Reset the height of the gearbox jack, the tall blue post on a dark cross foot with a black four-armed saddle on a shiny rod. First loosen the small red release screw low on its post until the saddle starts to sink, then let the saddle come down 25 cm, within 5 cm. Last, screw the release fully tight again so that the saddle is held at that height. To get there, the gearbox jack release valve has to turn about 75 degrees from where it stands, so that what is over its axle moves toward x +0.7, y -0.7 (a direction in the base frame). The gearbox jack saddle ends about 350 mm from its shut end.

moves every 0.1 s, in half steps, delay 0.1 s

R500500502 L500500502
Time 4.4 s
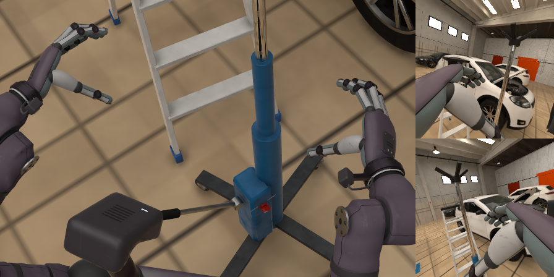C558 R523755415442552563548459578114t515476637i521609641m504609641r487610636l472611618e513806306 L418755453582549530507544410114t515524637i521391641m504391641r487390636l472389618e327805366

hold
Ri501500500r500488501l500497502
Ri502500500m501500500r501451491l498472508
Ri502500500m502500500r502429464l501433494
Rm502500500r504442438l505425459
Ri501500500r502473452l506456439
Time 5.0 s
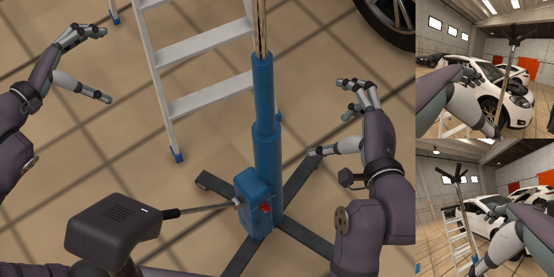C558 R523755415442551563548459578114t515475637i523609641m506609641r490537599l473541610e513806306 L418755453582549530507544410114t515524637i521391641m504391641r487390636l472389618e327805366

Rl504489455
Rr500499492l501503482
Rr500501494l501501495
Rl501501498e510504500
Re526512500
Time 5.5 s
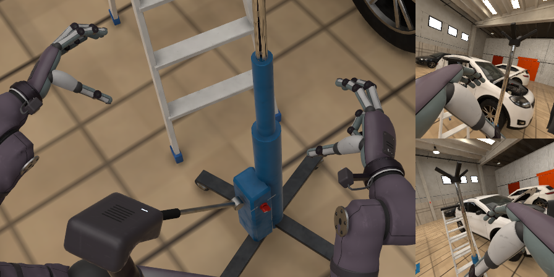C558 R523755415442551563548459578114t515475637i524609641m506609641r491532571l478531563e514807306 L418755453582549530507544410114t515524637i521391641m504391641r487390636l472389618e327805366

Re540520503
Re546524504
Re548524506
R500504510t500510502i500488500m500488500e537518506
R499516528498504502500t500511502e517508505
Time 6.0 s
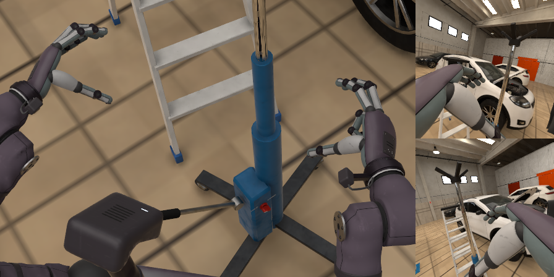C558 R523755415442551563548459578114t515477638i524606641m506607641r491533571l478532563e523811306 L418755453582549530507544410114t515524637i521391641m504391641r487390636l472389618e327805366

R497530552497506504500t500515502i500489500m500488500
R496546572495508505500i500489500m500488500
R500560589495510505500i500488500m500488500
R502572598495510507500t500502498i500489500m500488500
R504582602495510507500t500505498i500488500m500488500
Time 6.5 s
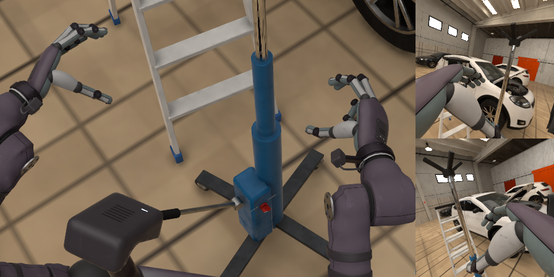C558 R523766431444552565554463576077t515493640i524585641m506585641r491533571l478532563e521809308 L418755453582549530507544410114t515524637i521391641m504391641r487390636l472389618e327805366

R504590602495510507500t500509499i500489500m500489500
R504594600495510507500t500511500i500495500m500495500
R504598596495510507500t500511500i500497500m500497500
R505600592495510507500t500502500i500497499m500497499r500500499l500500499
R506604588495510507500t500509500i499492499m500493498r500500497l500500497
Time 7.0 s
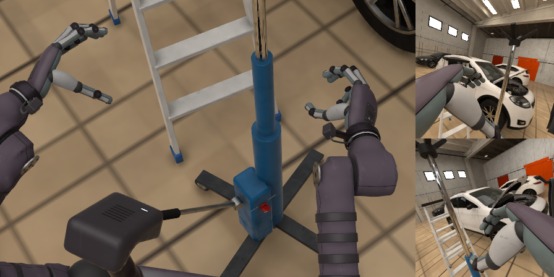C558 R524787453445551566561470573053t515507640i524575641m506575640r491533570l478532563e518802314 L418755453582549530507544410114t515524637i521391641m504391641r487390636l472389618e327805366

R507606582495508507500t500502500i500499500m501500500r500499500l499500500
R507610578495508507500m500502501r500500501l500500501
R508612574497506508500i500504500
R508614572497506508500i500502500
R507616568497506508500m500501500
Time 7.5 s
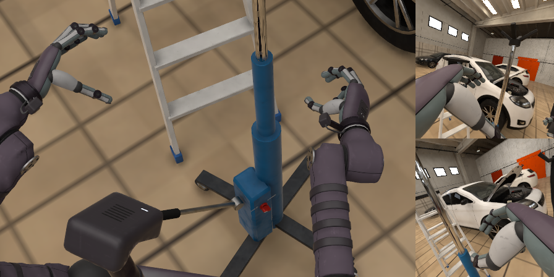C558 R526811471446550567566476571050t515509640i523574640m506574641r491532570l478532563e518794325 L418755453582549530507544410114t515524637i521391641m504391641r487390636l472389618e327805366

R506620564497506508500
R504622560496506510500
R505624556496504510500t500501500
R504624551496504510500e532488586
R502628547496504510500e521486597
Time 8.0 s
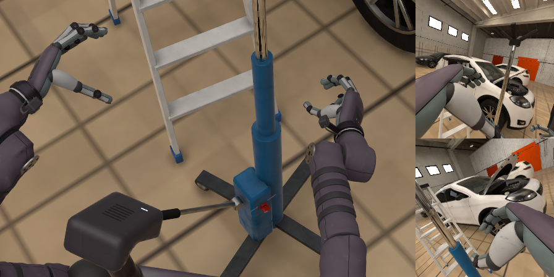C558 R527839484444548568570483570050t515509640i523575640m506575641r491532570l478532563e525790343 L418755453582549530507544410114t515524637i521391641m504391641r487390636l472389618e327805366

R501624543498506512500e491474614
R500616536498504512500e453462636
R499608530498504510500e415456662
R495610528498502510500e405472683
R494620525498504512500e422502692
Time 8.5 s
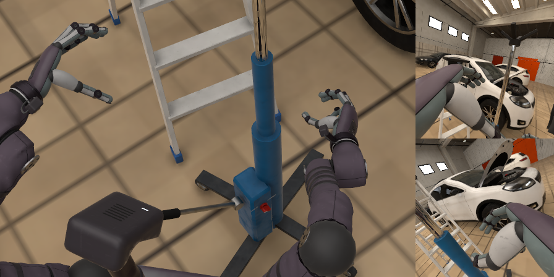C558 R527865493443545568573490568050t515510640i523575640m506575641r491532570l478532563e514783374 L418755453582549530507544410114t515524637i521391641m504391641r487390636l472389618e327805366

R492630523499504516500
R491636521499504518500
R489638516499504518500
R488636514499504518500e491590653
R484636510501506518500e498600635
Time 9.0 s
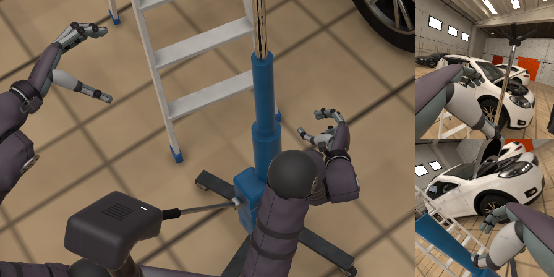C558 R525894498439538569575500566050t515510640i523575640m506575641r491532570l478532563e507795413 L418755454582549530507544410114t515524637i521391641m504391641r487390636l472389618e327805366

R481636507501506518500e505610620
R477636502501506520500e511616605
R476634500500506522500e517620592
R472634495500506524500e519626580 L501498496
R469634493500508524500e519630568
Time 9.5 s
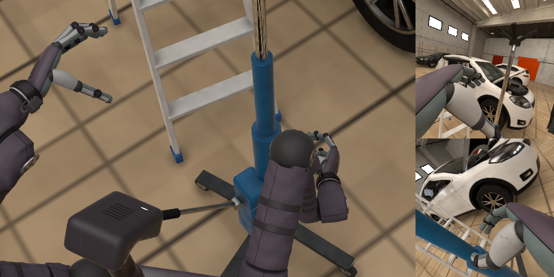C558 R519924499436528572577512563050t515510640i523575640m506575641r491532570l478532563e510821437 L418755454582549530507544410114t515524637i521391641m504391641r487390636l472389618e327805366

R465632488502510525500e519634558
R462632486502510527500e521636546
R458632483503512529500e523640534
R456630483503514531500e518644523
R457618481503514531500e512632514
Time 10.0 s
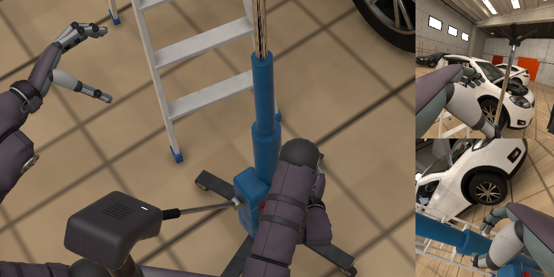C558 R511954497438513577577528557050t515510640i523575640m506575641r491532570l478532563e514853447 L418755454582549530507544410114t515524637i521391641m504391641r487390636l472389618e327805366

R459604481503514529500
R464584484502512525500
R470564485501510518500
R481536491500508510500
R493516495
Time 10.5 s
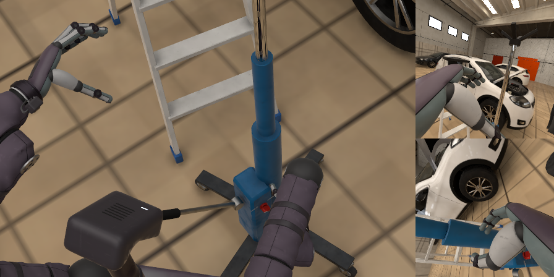C558 R503971494444501583576540551050t515510640i523575640m506575641r491532570l478532563e516874447 L418755454582549530507544410114t515524637i521391641m504391641r487390636l472389618e327805366

R498502498500502502500
R500500498
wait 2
R500502498 L501502496
R500508498e496512501 L501510496e500510500
R500520498e496522501 L501520496e500520500
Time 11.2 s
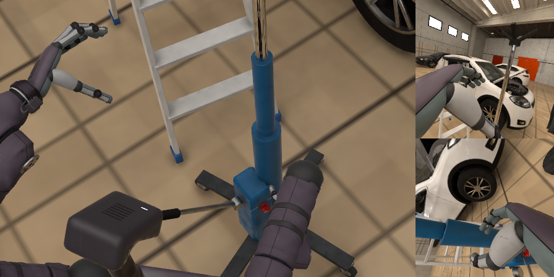C558 R503972494445500583576541550050t515510640i523575640m506575641r491532570l478532563e516875447 L418755454582549530507544410114t515524637i521391641m504391641r487390636l472389618e327806366

R500530498e498532502 L500530498e502532502
R500538498e500540500 L500538498e502540502
R500546498e500548500 L501546496e500548500
R500554500e500556500 L501554496e498552498
R500560500e500562498 L501560496e497556493
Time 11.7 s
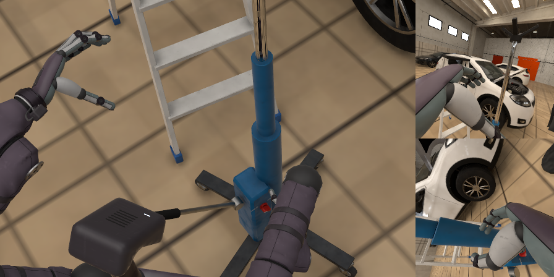C558 R503980494445500583576541550050t515510640i523575640m506575641r491532570l478532563e516884447 L418764454582549530507544410114t515524637i521391641m504391641r487390636l472389618e326815365

R500558498e500560498 L500560498e497556495
R500552498e500554500 L501554496e498552498
R500548498e500550500 L501548496e500550500
R500550498e500552500 L501548496e500550500
R500548498e500550500 L500546498e502550502
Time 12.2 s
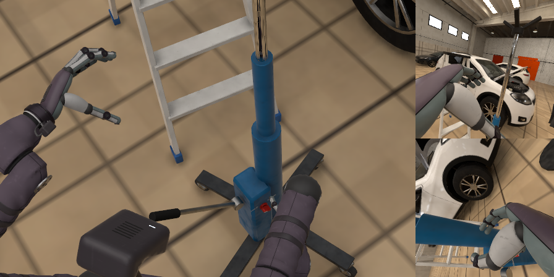C558 R503992494445500583576541550050t515510640i523575640m506575641r491532570l478532563e516894447 L418775453582549530507544410114t515524637i521391641m504391641r487390636l472389618e326825365

R500548498e500550500 L500548498e502550502
R500548500e500552500 L501550496e500552500
R500548500e500550500 L501550496e500552500
R500550500e500552500 L501550496e500552500
R500552498e500554500 L501552496e500552500
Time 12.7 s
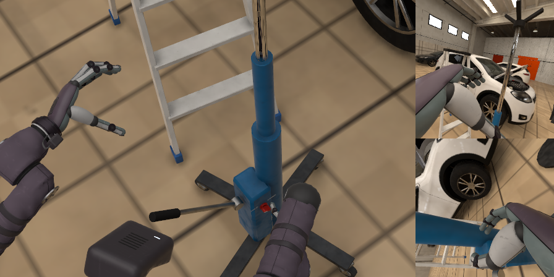C558 R503999494445500583576541550050t515510640i523575640m506575641r491532570l478532563e516908447 L418788453582549530507544410114t515524637i521391641m504391641r487390636l472389618e326839365

R500550498e500554500 L501552496e500552500
R500552498e500554500 L500552498e500552500
R500548498e500550500 L500548498e500550502
R500550498e500552500 L500550498e500550500
R500546498e500550500 L501546496e500548500
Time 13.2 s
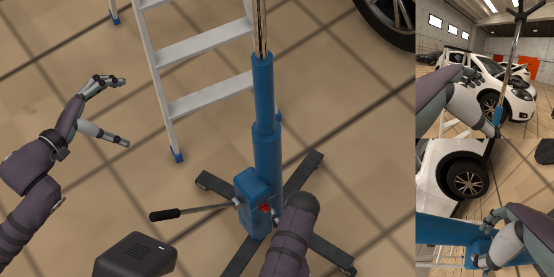C558 R503999494445500583576541550050t515510640i523575640m506575641r491532570l478532563e516920447 L418800454582549530507544410114t515524637i521391641m504391641r487390636l472389618e326850365

R500546500e500548500 L501546496e500548500
R500546500e500548500 L501544496e500548500
R500548500e500550500 L501548496e500548500
R500548498e500550500 L500548498e500548500
R500546498e500548500 L500546498e500548500
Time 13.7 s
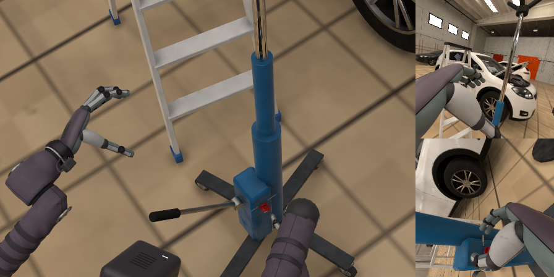C558 R503999494445500583576541550050t515510640i523575640m506575641r491532570l478532563e516931447 L418811453582549530507544410114t515524637i521391641m504391641r487390636l472389618e326861365

R500546498e500548500 L500546498e500548500
R500546500e500548500 L501546496e500548500
R500546500e500548500 L501546496e500548500
R500546500e500548500 L501546496e500548500
R500546498e500548500 L500546498e500548500
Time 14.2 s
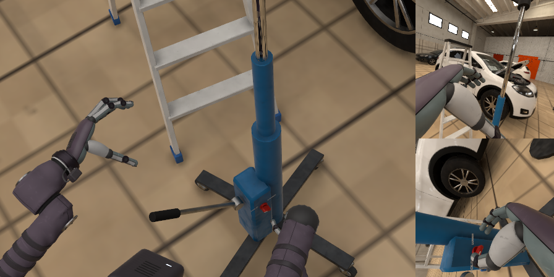C558 R503999494445500583576541550050t515510640i523575640m506575641r491532570l478532563e516941447 L418821453582549530507544410114t515524637i521391641m504391641r487390636l472389618e326872365

R500540498e500544500 L500542498e502546502
R500534498e500536502 L500534498e505542507
R502524500 L501524496e503532507
L501514496e501520504
R500504500
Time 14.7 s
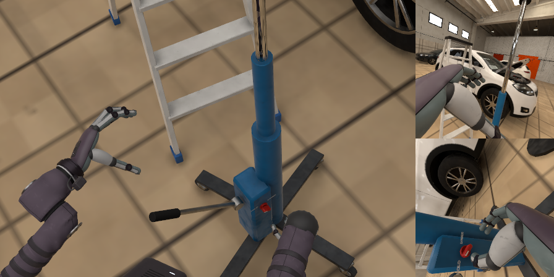C558 R503999494445500583576541550050t515510640i523575640m506575641r491532570l478532563e516949447 L418829453582549530507544410114t515524637i521391641m504391641r487390636l472389618e327880366

hold
hold
hold
R486498514t500499500 L500500498
R471494528502498500500t500506499i500497499m500497499r500500499l500500499
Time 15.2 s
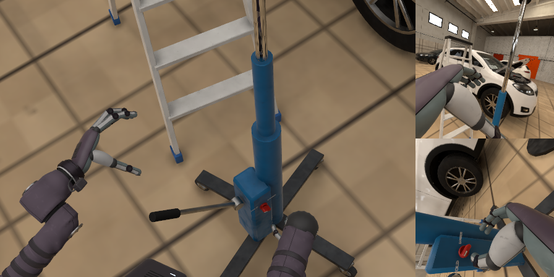C558 R503999494445500583576541550050t515509640i523575640m506575641r491532570l478532563e516949447 L418830453582549530507544410114t515524637i521391641m504391641r487390636l472389618e327880366

R454492545t500503500i500497500m500497500r500499500l499500500
R450492555t500508499i500496499m500496499r500500498l500500499
R453494553t500499500i500499500m500499500r501500500l500500501
R462496546t500504500i500498500m500497500r500500499l500500499
R474498532t500497501i500501501m500501501r500500501l500500501e474496508
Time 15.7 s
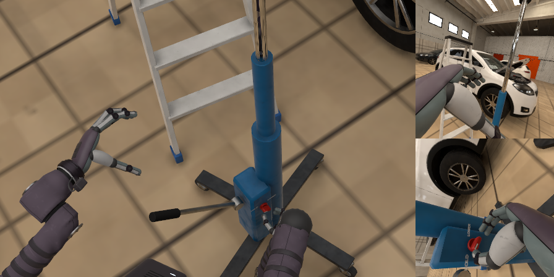C558 R493999505444499583576541551041t515515639i523571640m506571640r491532569l478532562e511948449 L418830454582549530507544410114t515524637i521391641m504391641r487390636l472389618e327880366

R484498524e483496505
R492498513
hold
R498498500
hold
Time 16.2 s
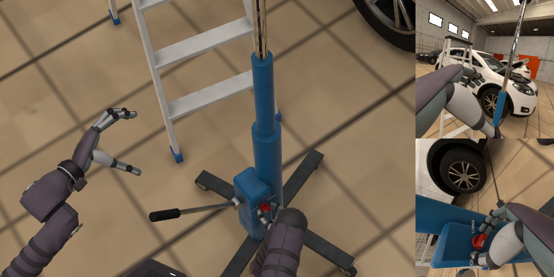C558 R491999508444500583576541551044t515513640i523572641m506572641r491532570l478532563e508947450 L418830454582549530507544410114t515524637i521391641m504391641r487390636l472389618e327880366

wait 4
R500498498
hold
hold
R502496498t500505500i500495500m500495500
R502496498500498498500
R502496498t500505500i500495500m500495500
Rt500505500i500495500m500495500
Rt500505500i500495500m500499500
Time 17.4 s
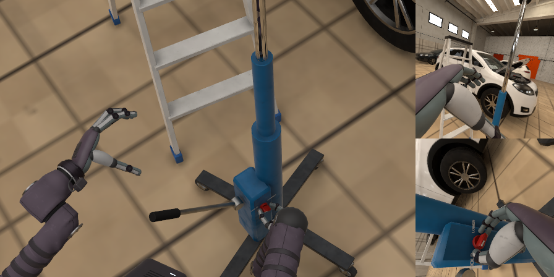C558 R491999508443500582575540552033t515518640i523566641m506567641r491532570l478532563e508947450 L418830454582549530507544410114t515524637i521391641m504391641r487390636l472389618e327880366

R500498498t500505499i500495500
Rt499505499i500495500m500500499
Rt499500499i500495500
Ri500495500
Rt500499500i500494500
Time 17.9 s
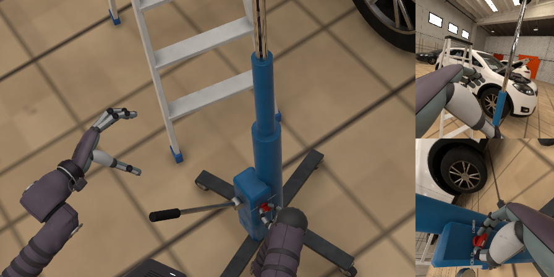C558 R491999508443500582575540552026t515522639i524558641m506568641r491532570l478532563e508947450 L418830454582549530507544410114t515524637i521391641m504391641r487390636l472389618e327880366

Ri500494500
Rt500504500i499497499m500498499
Rt501513498i498494497m500493498r500500497l500500497
Rt502522494i497490494m500489496r500500496
Rt502524493i497487494m500488496l500500497
R500500498497500504500t502522494m500489496r500501496l500501497
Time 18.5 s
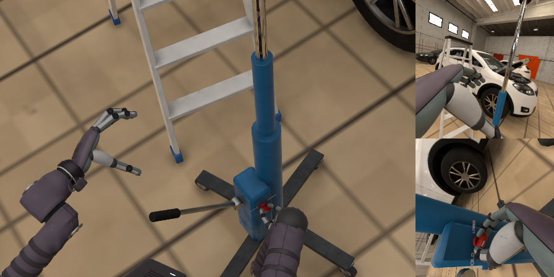C558 R491999508443500582575540552020t515524639i523552639m506566640r491532566l478532560e508947450 L418830453582549530507544410114t515524637i521391641m504391641r487390636l472389618e327880366

R502500498487500516500t502524493i499493497m499487495l500501497
R502500498476500533500t502526492m499485494r500501497l500501497
R500500498469500543500r500501497l500501497
R500502498466500547500t505526492i499496499r500501497l500501497
R500502498466500549500
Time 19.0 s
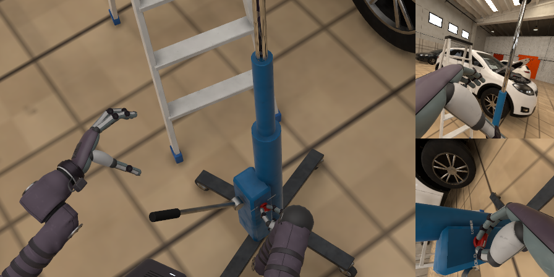C558 R491999508444500583564563544018t512525639i523549638m507567640r491534561l478534555e514940448 L418830453582549530507544410114t515524637i521391641m504391641r487390636l472389618e327880366

R500502498466500549500i499498499r500501497l500501497e541462482
R498502498466500549500
R499502496466498549500
R499502496465498551500t506525492m499483493r500501499l499501499
R499502496463498551500
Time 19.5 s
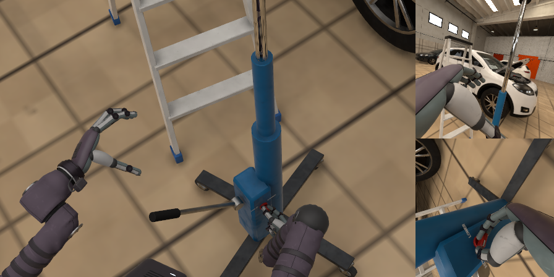C558 R492999509444499583535590524018t512525639i522549638m507568640r491535558l477535552e525932443 L418830453582549530507544410114t515524637i521391641m504391641r487390636l472389618e326880366

R497502495464498549500e558486465
R495502495464498549500
R495502495466498549500
R493504493465498551500t506525492i500498500e599536427
R491504492465498551500e622570396
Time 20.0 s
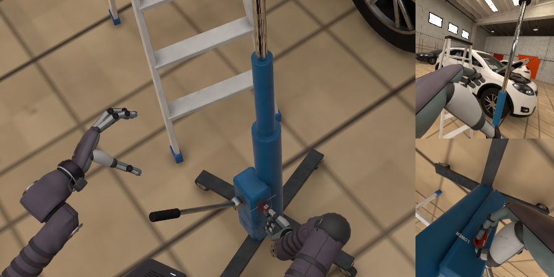C558 R492999509444500583499600500018t514525639i523550638m507568640r491536558l477535551e540932433 L418830454582549530507544410114t515524637i521391641m504391641r487390636l472389618e327880366

R491502492468498547500e624594376
R495500493476498533500
hold
hold
hold
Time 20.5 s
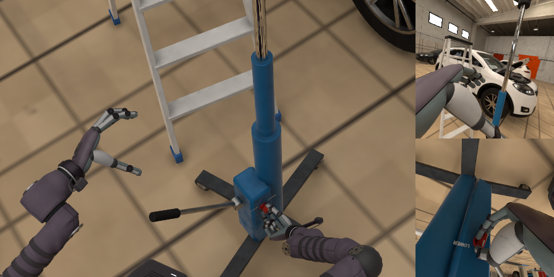C558 R492999509444500583478596485018t514525639i523550639m507567640r491536558l477535551e556945417 L418830453582549530507544410114t515524637i521391641m504391641r487390636l472389618e327881366

R493500495
hold
Ri499499499m499482492
hold
hold
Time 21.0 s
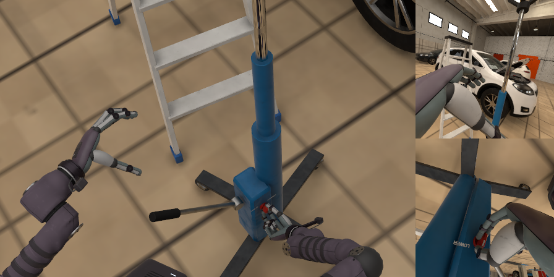C558 R492999509444500583478596485018t514525639i523550639m507567640r491536558l477535551e556945417 L418830453582549530507544410114t515524637i521391641m504391641r487390636l472389618e327881366

hold
R493500493i500499500
hold
hold
hold
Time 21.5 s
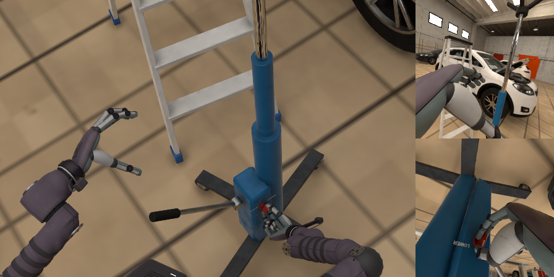C558 R492999509444500583478596485018t514525639i523550639m507568640r491536558l477535551e556945417 L418830454582549530507544410114t515524637i521391641m504391641r487390636l472389618e327881366

hold
Rt505525492i499500501
hold
hold
hold
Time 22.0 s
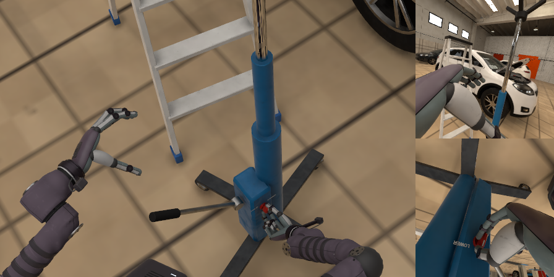C558 R492999509444500583478596485018t514525639i523550640m507567640r491536558l477535551e556945417 L418830454582549530507544410114t515524637i521391641m504391641r487390636l472389618e327881366

hold
hold
hold
Rt506526491i500501500m498481491
hold
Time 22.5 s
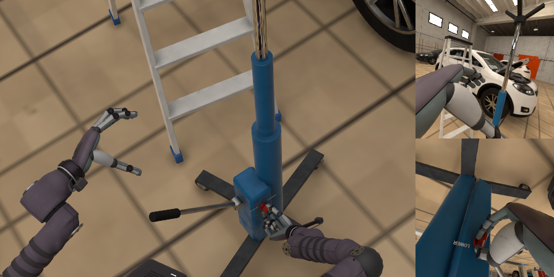C558 R492999509444500583478596485018t515525639i523550640m507567640r491536558l477535551e556945417 L418830454582549530507544410114t515524637i521391641m504391641r487390636l472389618e327881366

hold
hold
R491500492508498487500
R491500492521498471500t503525492
R491500492527498458500
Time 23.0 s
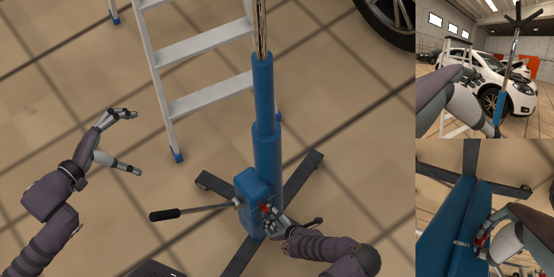C558 R492999509443500583485598490018t518526639i523551640m505567640r491536558l477535551e552939423 L418830453582549530507544410114t515524637i521391641m504391641r487390636l472389618e327881366

R493500495529500456500
R495500495530500454500t498524492i500498500m500483493
R497502495530500454500
R499502496530500452500t493523492i499497499m501484493
R500500498532500453500
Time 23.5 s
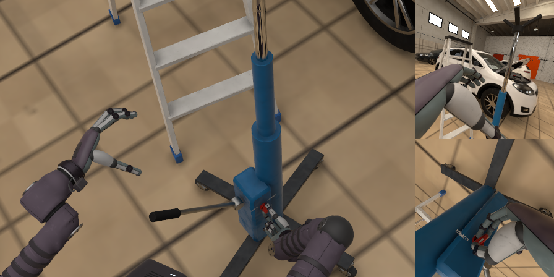C558 R491999508443500582520597513016t525528638i524553640m503564639r491536558l477535551e535932437 L418830453582549530507544410114t515524637i521391641m504391641r487390636l472389618e327881366

R500500498532500453500t488522492m502486493e441512539
R500500498532502453500
R500500498532502453500t487522492
R500502498534502453500
R500502498534500453500t486522492m503484492
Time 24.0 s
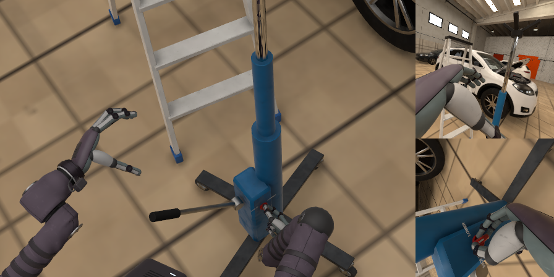C558 R491999508443501582551579535016t523527638i524553640m503565639r491536558l477535551e524936444 L418830453582549530507544410114t515524637i521391641m504391641r487390636l472389618e326880366

R502500498534500453500e456542521
R502500498532500453500
R502500498534500455500t488523491
R502500498534502455500
R502500498534502453500t489523492i500499500
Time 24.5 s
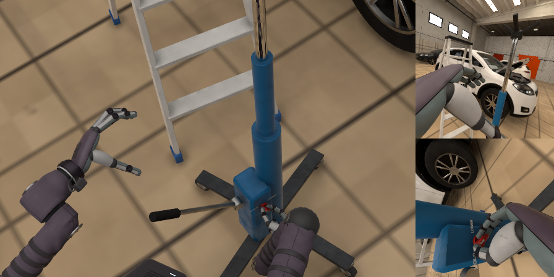C558 R491999508443501582571550549018t518526639i523552640m505567639r491536558l477535551e516943447 L418830453582549530507544410114t515524637i521391641m504391641r487390636l472389618e327880366

R502500498534502453500
R504500499532500455500
R504500499523500469500
hold
Rt489524491
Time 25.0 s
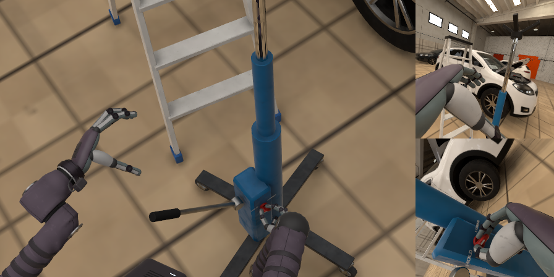C558 R490999508443500582581516556018t517526639i524551640m505567639r491536558l477535551e509953449 L418830453582549530507544410114t515524637i521391641m504391641r487390636l472389618e327880366

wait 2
Rt494512497m500491497
Rt501500500m500499500
R504500501503500496500t500498500i500502500m500502500
Rt499496500i500505500m500505500
Rt498490500i500517500m500512500r500499503l500499503
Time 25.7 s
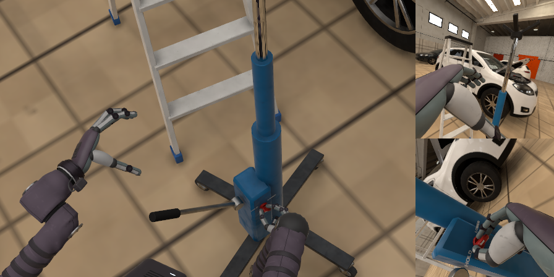C558 R491999508443500582582514556024t519522639i524553640m505569639r491536558l477535551e509954449 L418830453582549530507544410114t515524637i521391641m504391641r487390636l472389618e327880366

Rt497479500i500527501m501522501r500498506l501497506
Rt497471500i500531501m501525501r500498506l501497507
Rt498481500i500523500m501516500r500499507l501498507
Rt499490500m501503500r500498506
Rt500498500m500496500l500500503
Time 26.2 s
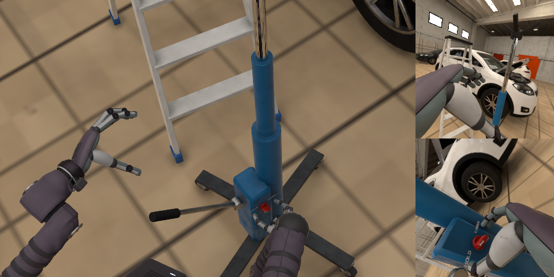C558 R491999508443500582582514556084t515493639i524590640m506595640r491533567l478532561e509954449 L418830454582549530507544410114t515524637i521391641m504391641r487390636l472389618e327880366

Rm500496500r500499503
hold
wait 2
R503498496
R505498493
R511498484
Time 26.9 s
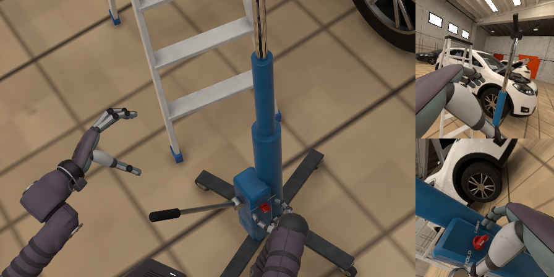C558 R491999508443500582582514556084t515492639i524591640m506591640r491532570l478532562e509954449 L418830454582549530507544410114t515524637i521391641m504391641r487390636l472389618e327880366

R519496473
R529494456e511496498
R542490440
R549484427
R553478422
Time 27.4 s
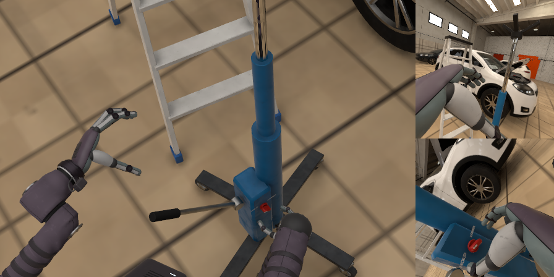C558 R498999498443501582582514556084t515492639i524591640m506591640r491532570l478532562e513953448 L418830454582549530507544410114t515524637i521391641m504391641r487390636l472389618e327880366

R551472423
R553466426
R546464433
R540464444e521480493
R527472460e509486497
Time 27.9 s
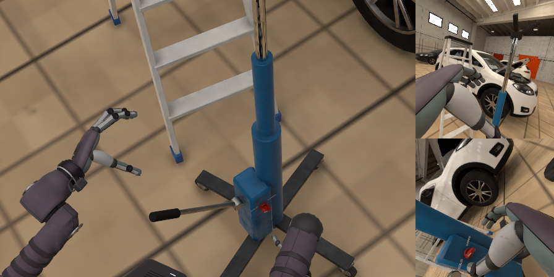C558 R509999482443501582582514556084t515492639i524591640m506591640r491532570l478532562e520948446 L418830453582549530507544410114t515524637i521391641m504391641r487390636l472389618e327880366

Re504492499
hold
hold
hold
hold
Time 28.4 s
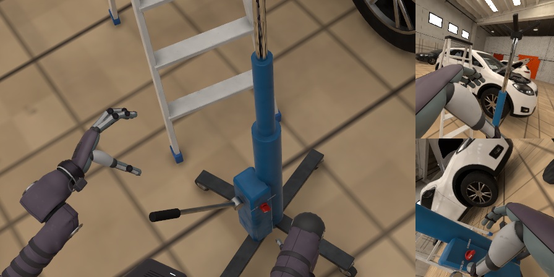C558 R511999479443500582582514556084t515492639i524591640m506591640r491532570l478532562e520948445 L418830453582549530507544410114t515524637i521391641m504391641r487390636l472389618e326880366

R500498498
hold
hold
hold
hold
